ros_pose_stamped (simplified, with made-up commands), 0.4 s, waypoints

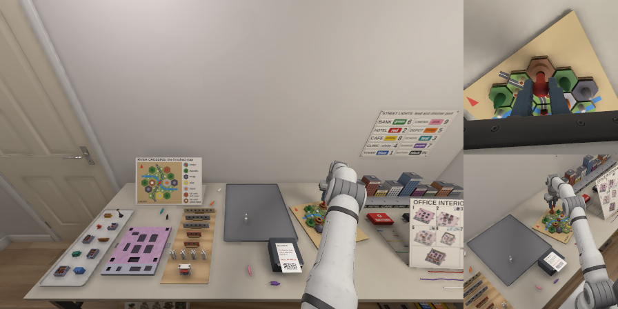R 678 -405 85, 0 0 -100, -29 -96 0, 20. Base. Camera 14 150 770, 87 0 -50, 0 -100 0
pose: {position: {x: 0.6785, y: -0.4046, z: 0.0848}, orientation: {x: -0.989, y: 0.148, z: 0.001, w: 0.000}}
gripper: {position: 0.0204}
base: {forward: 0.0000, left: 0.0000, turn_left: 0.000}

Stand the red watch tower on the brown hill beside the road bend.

pose: {position: {x: 0.6793, y: -0.4047, z: 0.0779}, orientation: {x: -0.989, y: 0.148, z: 0.001, w: 0.000}}
gripper: {position: 0.0000}
base: {forward: 0.0001, left: 0.0000, turn_left: 0.000}
